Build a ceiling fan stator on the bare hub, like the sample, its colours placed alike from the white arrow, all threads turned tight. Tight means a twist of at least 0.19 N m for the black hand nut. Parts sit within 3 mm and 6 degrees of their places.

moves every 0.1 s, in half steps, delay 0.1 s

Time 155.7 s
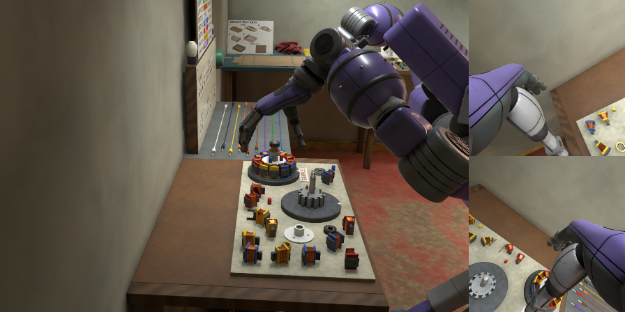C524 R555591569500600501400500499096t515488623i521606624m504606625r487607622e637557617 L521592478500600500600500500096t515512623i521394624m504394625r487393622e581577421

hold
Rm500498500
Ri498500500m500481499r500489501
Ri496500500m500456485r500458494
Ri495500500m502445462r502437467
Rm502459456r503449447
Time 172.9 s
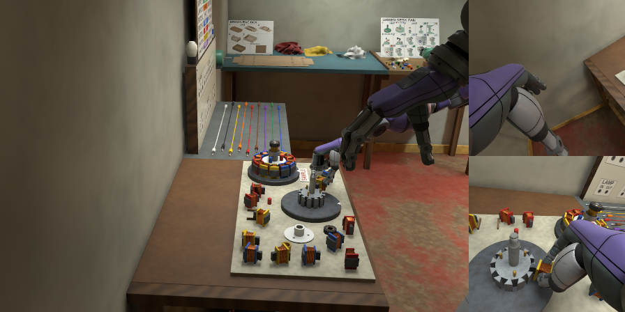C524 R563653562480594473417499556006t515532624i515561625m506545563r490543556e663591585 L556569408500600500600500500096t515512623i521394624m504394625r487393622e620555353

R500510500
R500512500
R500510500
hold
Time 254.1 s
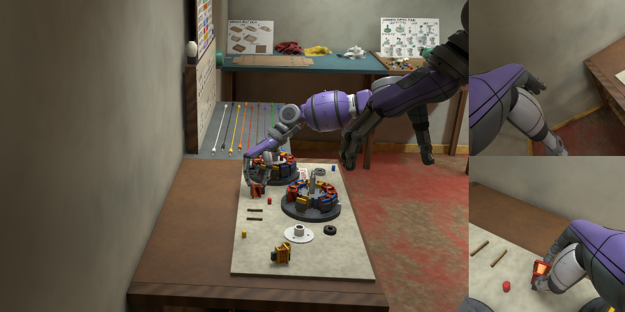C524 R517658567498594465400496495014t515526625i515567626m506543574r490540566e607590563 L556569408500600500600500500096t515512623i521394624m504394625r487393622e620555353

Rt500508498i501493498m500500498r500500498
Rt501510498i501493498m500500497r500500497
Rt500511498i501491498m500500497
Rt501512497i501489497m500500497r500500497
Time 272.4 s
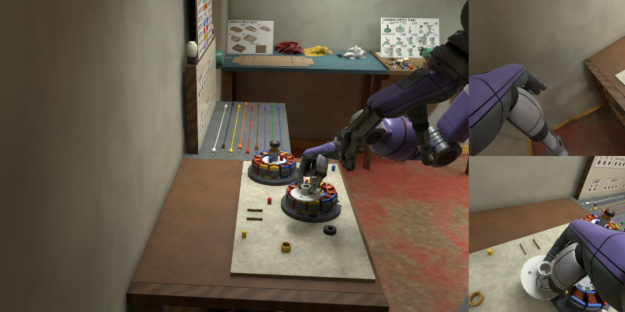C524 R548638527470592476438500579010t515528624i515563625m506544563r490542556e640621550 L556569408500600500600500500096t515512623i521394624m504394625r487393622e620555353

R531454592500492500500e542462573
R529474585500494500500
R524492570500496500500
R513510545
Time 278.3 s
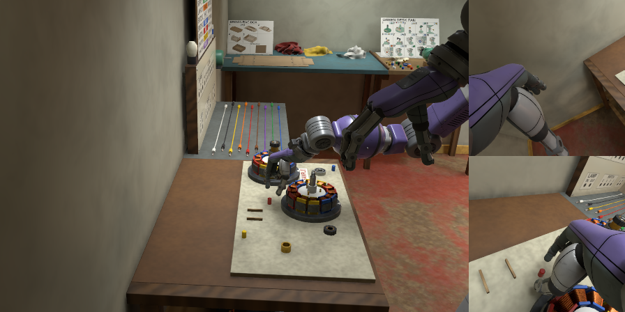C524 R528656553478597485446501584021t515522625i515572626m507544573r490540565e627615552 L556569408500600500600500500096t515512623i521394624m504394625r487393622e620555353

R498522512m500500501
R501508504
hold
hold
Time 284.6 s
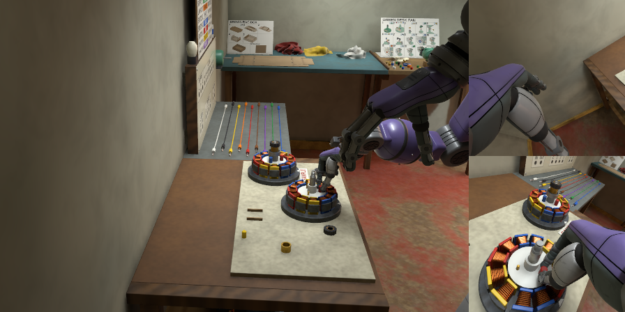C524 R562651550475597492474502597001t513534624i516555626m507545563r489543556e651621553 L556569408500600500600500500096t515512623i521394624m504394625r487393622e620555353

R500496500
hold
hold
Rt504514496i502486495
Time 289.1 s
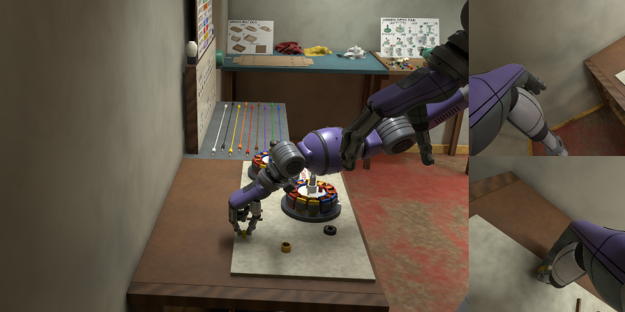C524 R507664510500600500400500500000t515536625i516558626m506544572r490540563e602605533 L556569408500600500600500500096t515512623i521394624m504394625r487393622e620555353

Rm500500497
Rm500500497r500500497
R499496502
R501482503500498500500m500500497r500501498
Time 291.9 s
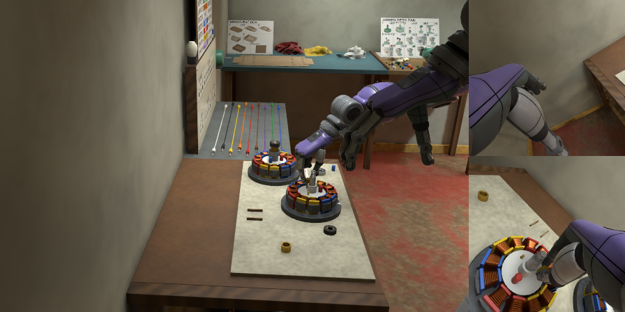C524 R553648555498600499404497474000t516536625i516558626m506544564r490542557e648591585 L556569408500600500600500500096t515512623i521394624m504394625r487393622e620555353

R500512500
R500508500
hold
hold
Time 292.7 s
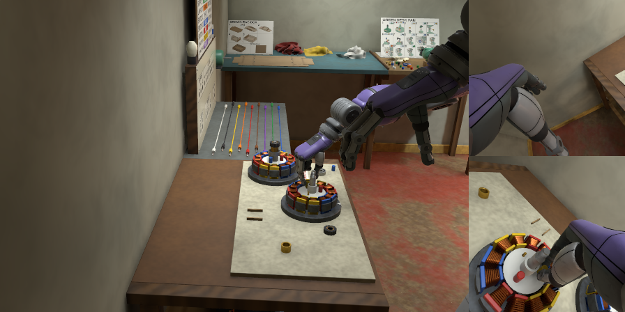C524 R553650555498600499404498474000t516536625i516558626m506544564r490542557e648592584 L556569408500600500600500500096t515512623i521394624m504394625r487393622e620555353

R500510500i504480492
R500512500
R500514500500500500500
hold
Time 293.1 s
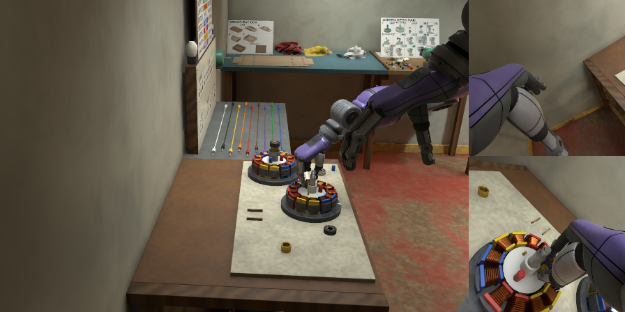C524 R553651555497600499404497474000t515537624i519557626m506545563r490543556e648593583 L556569408500600500600500500096t515512623i521394624m504394625r487393622e620555353

Rt505519493m500500499
R503506499
R503502499
R501498498t507520493
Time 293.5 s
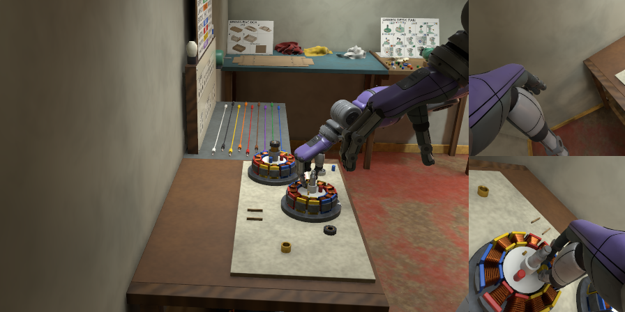C524 R553652556497600499404497474000t514537624i521556626m506545563r490543556e648593583 L556569408500600500600500500096t515512623i521394624m504394625r487393622e620555353

R501494498
R501494498
hold
hold
Rt505515495i498484493
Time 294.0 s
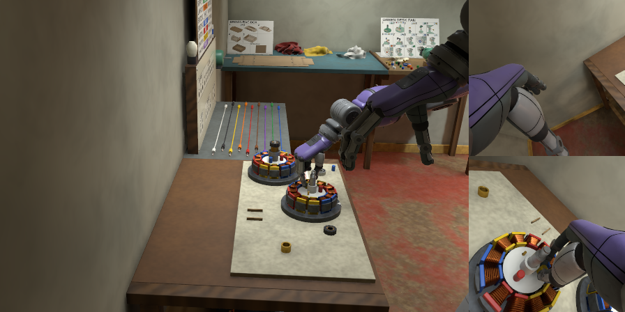C524 R553651556498600499404498474000t515537625i521557626m506545562r490543556e648593584 L556569409500600500600500500096t515512623i521394624m504394625r487393622e620555353

R501498498t502505498i499495498
R501500498t500499500i501500500
Ri502501500
R500502500t500499500i501502500
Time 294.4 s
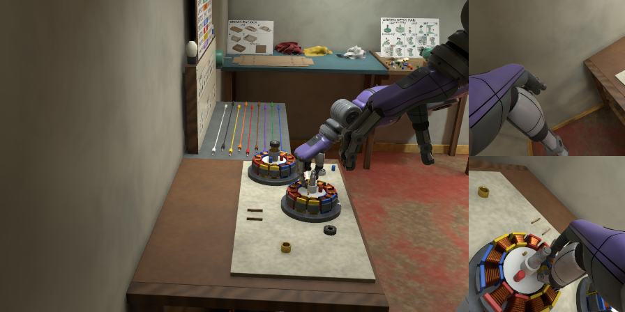C524 R553651555497600499404497474002t515535625i520558626m506545562r490543556e648593584 L556569408500600500600500500096t515512623i521394624m504394625r487393622e620555353

Rt501498500i501502500
R500488500t501495500i500505500m500499502r500499501
R502470505t500492500i497508500m500499506r500499505
R515462529500496500500t500494500r500498506
R530466553500490500500i496504500m500500506r500498506
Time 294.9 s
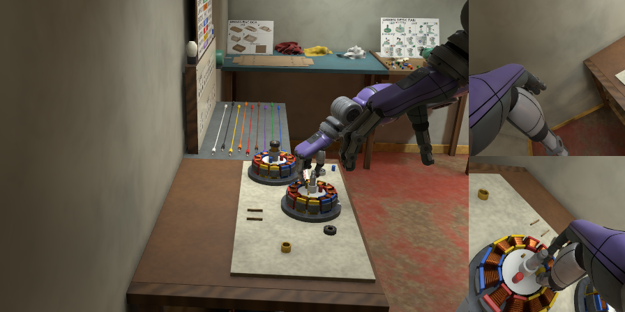C524 R553649555498600499404497474007t515531625i521562626m506545564r490542557e648591585 L556569408500600500600500500096t515512623i521394624m504394625r487393622e620555353

R544476580500484500500i497501499m500500506r500499505
R551488599501480498500
R553496606501478498500
R552504604501476498500i499500500m500500502e531472507
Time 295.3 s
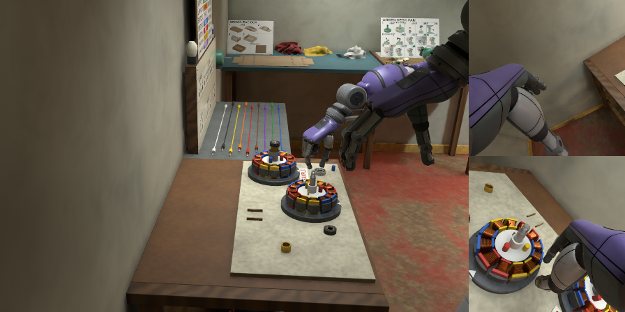C524 R562643572498600500407498463014t515527625i516567625m506544573r490540565e654572593 L556569408500600500600500500096t515512623i521394624m504394625r487393622e620555353

R552512604500474500500e534526493
R557520606498474499500
R554528603501476498500
R551538595501478496500
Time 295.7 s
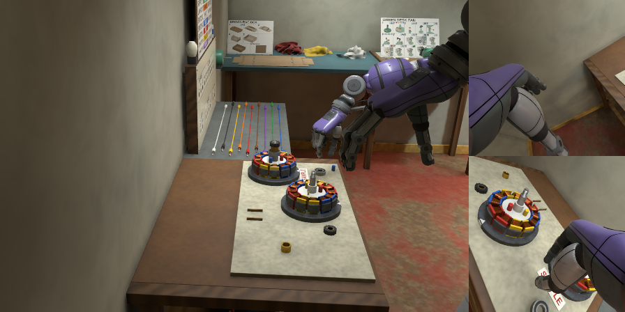C524 R573645595498600499415498447014t515526625i515567625m506544574r490540566e660573593 L556569408500600500600500500096t515512623i521394624m504394625r487393622e620555353

R542546579501482496500
R532550558501486498500
R519546535503490499500
R508538513503494499500
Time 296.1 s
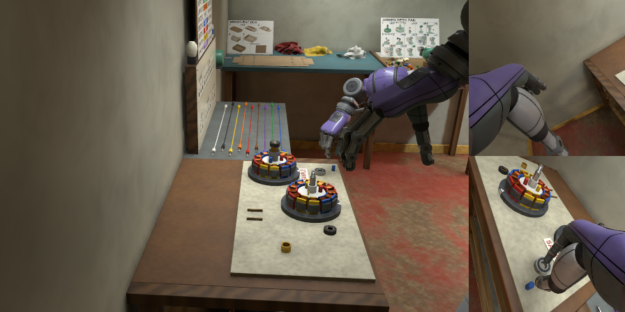C524 R583654612499600499423499436014t515526625i515567625m506544574r490540566e654582590 L556569408500600500600500500096t515512623i521394624m504394625r487393622e620555353

R501522503501496498500
hold
hold
hold
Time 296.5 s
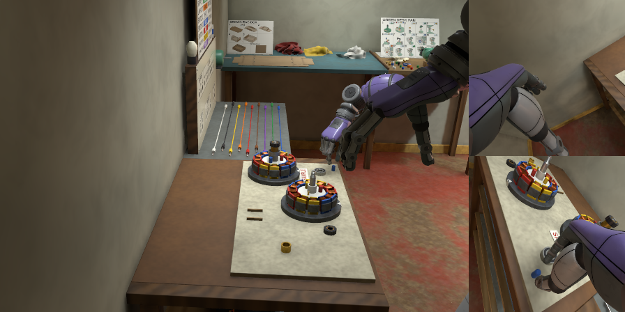C524 R584659614499600499425499434014t515526625i515567625m506544574r490540566e650586588 L556569408500600500600500500096t515512623i521394624m504394625r487393622e620555353

R501518498t500504500i500498500
R501532498503500499500t500507500i500495500
R501528498
R500512500t500506500i500495500
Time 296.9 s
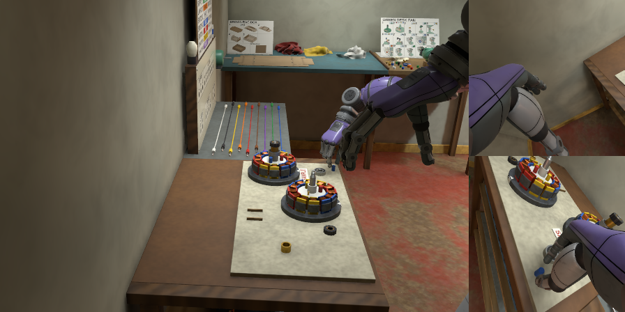C524 R584663614500600500425500434010t515530625i515566625m506544574r490540566e649588587 L556569408500600500600500500096t515512623i521394624m504394625r487393622e620555353

Rt500506500i501495500
Rt500506499i501495500
Rt500506499i501495500
Rt500504499i500496499m500500499
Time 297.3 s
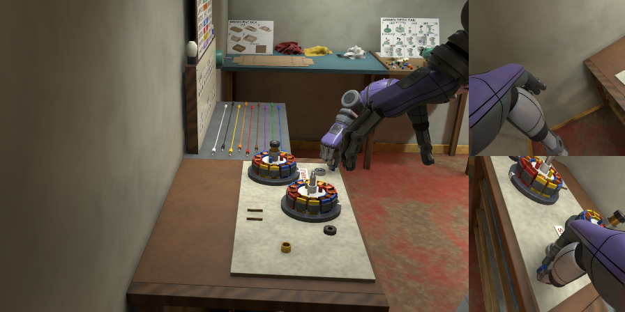C524 R584664614500600501425501434001t515536625i516561626m506544574r490540566e648588586 L556569408500600500600500500096t515512623i521394624m504394625r487393622e620555353

Rt501507497i501492497m500500497r500500498
Rr500500497
Rt501510497i501491497m500500497
Ri501492498m500500497r500500497
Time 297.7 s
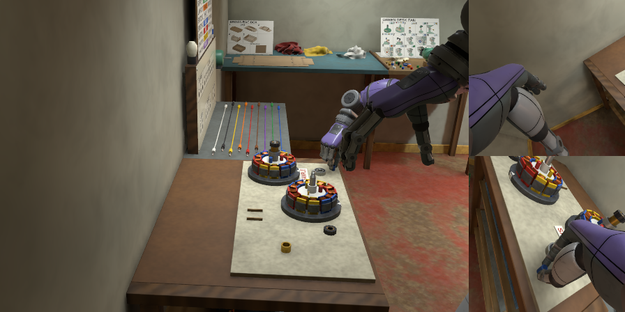C524 R584664614500600501425501434000t515537624i516559625m507544572r490540564e648588586 L556569408500600500600500500096t515512623i521394624m504394625r487393622e620555353

Rm500500497r500500497
hold
R500498500t500508498m500500497r500500497
R500484500
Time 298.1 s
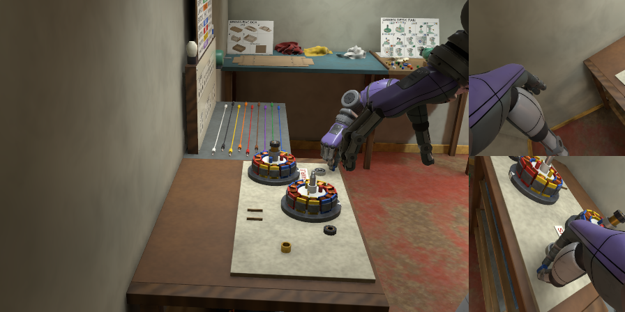C524 R584664614500600501425501434000t515537624i516560626m507544569r490540560e648588586 L556569408500600500600500500096t515512623i521394624m504394625r487393622e620555353

R499468497500496500500
R494448487498486499500t501509497m500500497r500501499
R489430473497476501500e510458520
R478418454497466501500
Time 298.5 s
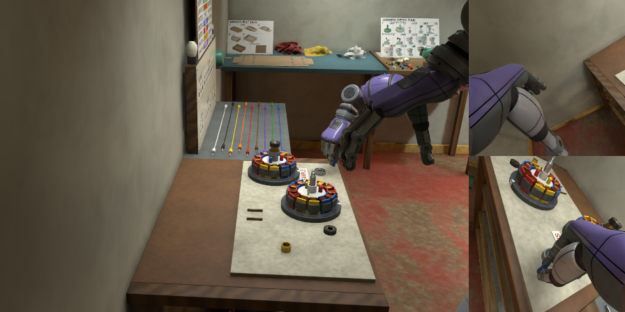C524 R584659613500600501427501432000t515537625i516559626m507544567r490541558e650585588 L556569408500600500600500500096t515512623i521394624m504394625r487393622e620555353

R472416437497458501500
R465420426496450501500
R463424419496446499500
R460432416496444499500
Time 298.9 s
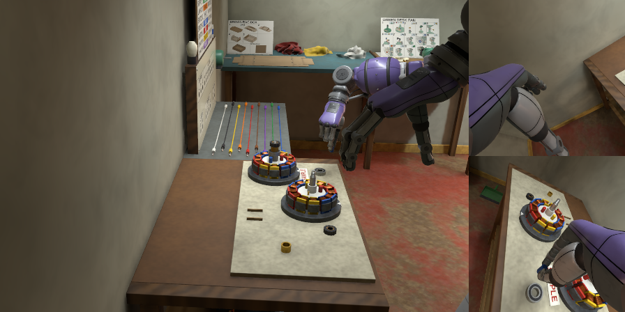C524 R577640600499600499453499412000t515537625i516559626m507544564r490541558e649577591 L556569408500600500600500500096t515512623i521394624m504394625r487393622e620555353

R459440413496444501500
R456450410496442501500
R456460410496444499500
R455468407497446497500e412510462
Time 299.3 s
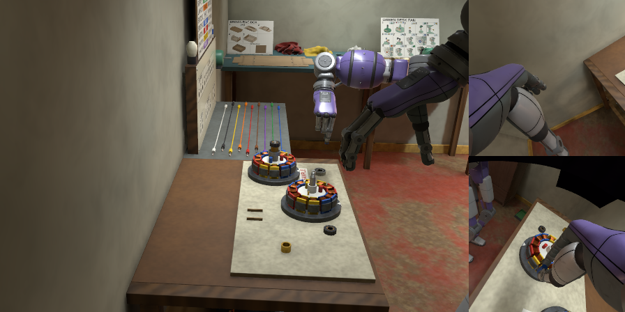C524 R570628584500600497488497401000t515537625i516559626m507544564r490541558e635580587 L556569408500600500600500500096t515512623i521394624m504394625r487393622e620555353

R452478402497444497500e409494459
R452500398496444499500e409486452
R451522401496446499500e410486442
R460556417496450499500e417498434
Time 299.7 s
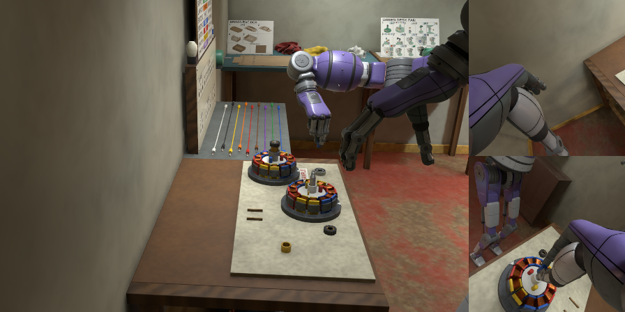C524 R559623560504600496535495406000t515537625i516559626m507544564r490541558e616579578 L556569408500600500600500500096t515512623i521394624m504394625r487393622e620555353

R470582436499454497500e428508427
R481588459498462499500e443514428
R490582481500472500500e459518436
R498564495500482500500
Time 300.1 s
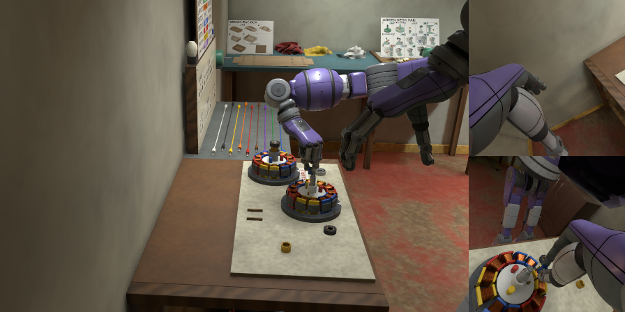C524 R552638545508600496564492424000t515537625i516559626m507544564r490541558e600580562 L556569408500600500600500500096t515512623i521394624m504394625r487393622e620555353

R499544497
R500522500501498503500
hold
hold
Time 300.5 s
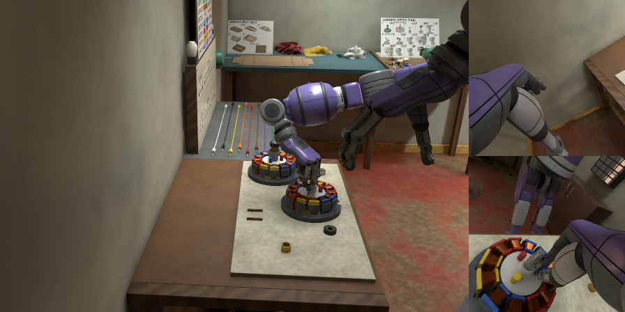C524 R552648545508600496571492430000t515537625i516559626m507544564r490541558e596583555 L556569408500600500600500500096t515512623i521394624m504394625r487393622e620555353

R500500500500500500500
hold
hold
hold
R498502499501500498500t502508498r499501500
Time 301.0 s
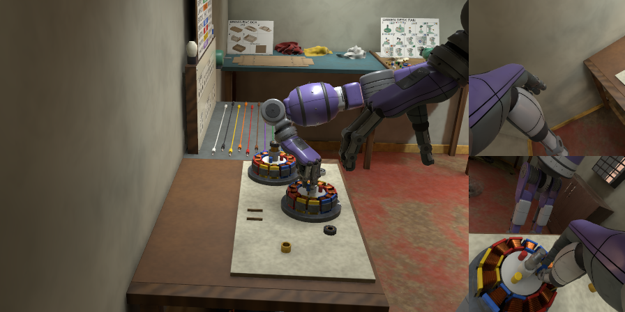C524 R552648545507600496571492430000t515537625i516559626m507544564r490541558e596583555 L556569408500600500600500500096t515512623i521394624m504394625r487393622e620555353

R498504499
R499506497
R500508500
R500510500
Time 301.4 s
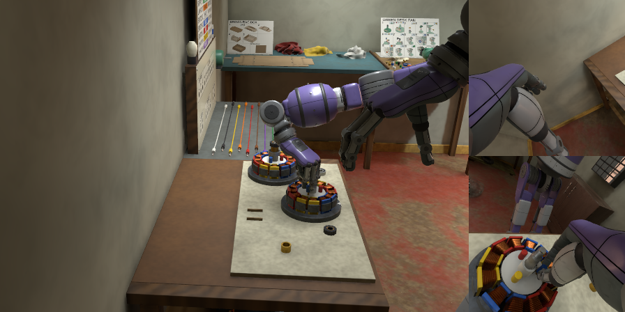C524 R551649545508600497571492430000t516537625i516559626m507544564r489542558e595583554 L556569408500600500600500500096t515512623i521394624m504394625r487393622e620555353

R500508500
hold
hold
hold
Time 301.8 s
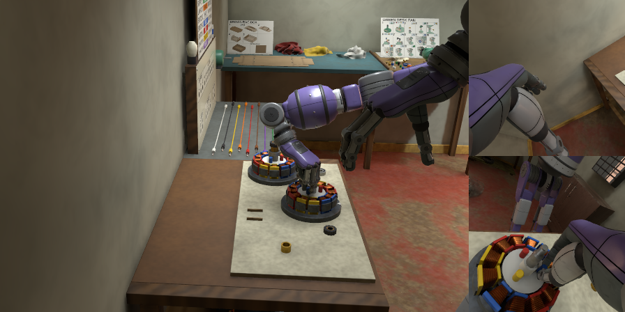C524 R552650545508600497571492430000t516537625i516559626m507544564r489542558e595583553 L556569408500600500600500500096t515512623i521394624m504394625r487393622e620555353

Rt501513496i502487496
R500502500498500499500t501519493i503481492
R500506500t502520493i504480492r500500499
R500510500m500501499
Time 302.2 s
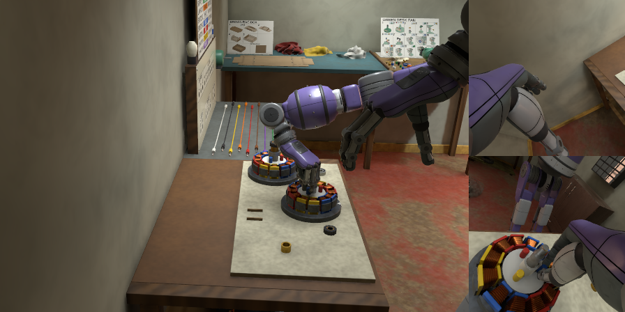C524 R552651545509600496571491430000t516537625i516558625m507544564r489542558e595583552 L556569408500600500600500500096t515512623i521394624m504394625r487393622e620555353

R500510500t502520492r500501499
R500514500r500501499
hold
R501512503
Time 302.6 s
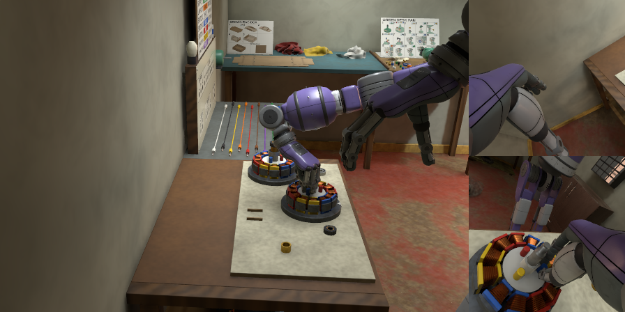C524 R551652544509600496571491430000t515539624i519559626m507545563r489543556e594583550 L557569408500600500600500500096t515512623i521394624m504394625r487393622e620555353

R502508501t504518493m500500499
R502504501
R502500501
R502494501t505518493i500479491
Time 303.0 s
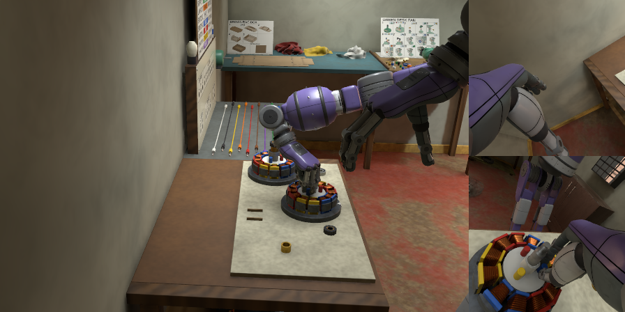C524 R551652545509600496571491430000t515539624i519559626m507545563r489543556e594583550 L556569408500600500600500500096t515512623i521394624m504394625r487393622e620555353

R500494500
R500494500
Rt506519493i503480492
hold
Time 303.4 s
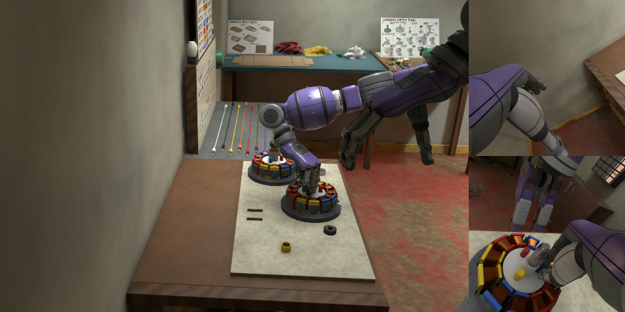C524 R552651545509600496571491430000t515538624i516559626m507545562r489543556e595584552 L556569408500600500600500500096t515512623i521394624m504394625r487393622e620555353

hold
R500498500t503511497i502489497
Rt500501500i500499500
R500500500t499499500i500501500
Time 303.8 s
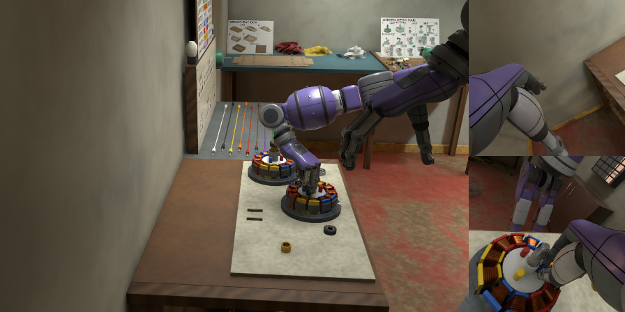C524 R552651545508600496571491430000t516538625i516559626m507545562r489543556e595583552 L556569408500600500600500500096t515512623i521394624m504394625r487393622e620555353

R500498500t500499499i500501499
R500484500501502498500t500498499i500501499
R503466503501508498500t500498500i500502500
R518452515503524497500t500491500i499507500m500500502r500499503
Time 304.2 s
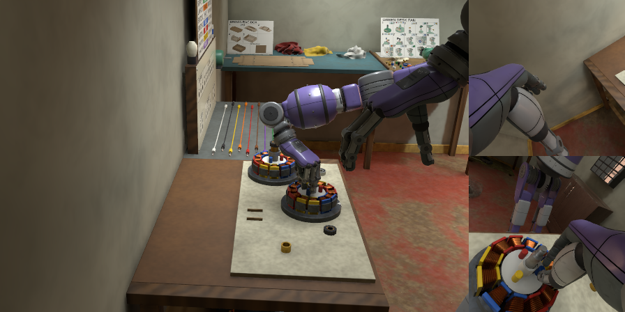C524 R551649544509600496570491429002t515535624i516561625m507545562r489543556e595583552 L556569408500600500600500500096t515512623i521394624m504394625r487393622e620555353

R536444530506542496500t500486500i499512500m500499507r500499505
R547454547506554494500t500483500i500516500m500499505r500499505e585492601
R551470554505560493500t500485500i500514500m499499507r500499505e587486589
R545488557503562491500t500490500i500508500m499500505r501499504e583486570
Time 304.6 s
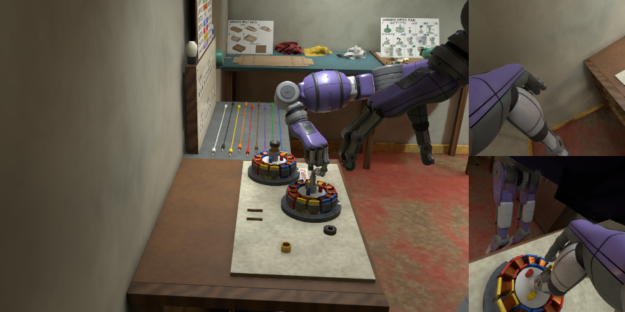C524 R559638552511599498543493410025t515520624i515576626m507544568r489542561e608582570 L556569408500600500600500500096t515512623i521394624m504394625r487393622e620555353

R538496559502562490500m500500505r501498504
R534504559502560490500m500500503
R530506560503560492500
R525510560501560492500
